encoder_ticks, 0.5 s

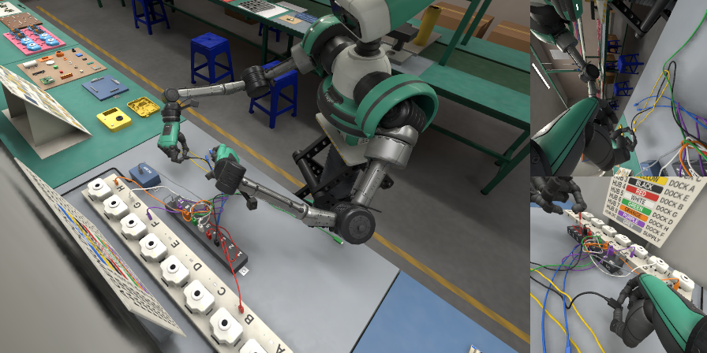R joints 58 15 -31 54 72 -79 -37, 594 -79 61, -27 21 -94, 55 84 3, 2, tips 17 34 106, 18 58 108, 7 45 63, -10 42 57, -22 42 51. L joints 40 34 -24 97 97 -83 -116, 507 86 164, 52 -53 -67, 70 71 -2, 13, tips 18 -27 107, 17 -67 108, 6 -43 74, -10 -40 66, -22 -39 59. Torso joints 273. Base. Camera 561 689 796, -23 -63 -74, -96 28 6
2704,2217,1695,2659,2871,1144,1626,2,17,34,106,18,58,108,7,45,63,-10,42,57,-22,42,51,2509,2437,1772,3152,3148,1105,724,13,18,-27,107,17,-67,108,6,-43,74,-10,-40,66,-22,-39,59,273,0,0,2048

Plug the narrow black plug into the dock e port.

2520,2232,1748,2920,2976,1119,1958,0,20,52,96,22,40,97,7,45,63,-11,42,57,-22,42,51,2521,2378,1709,3221,3071,1163,831,13,18,-27,107,17,-67,108,6,-43,74,-10,-41,66,-21,-40,58,274,0,0,2048
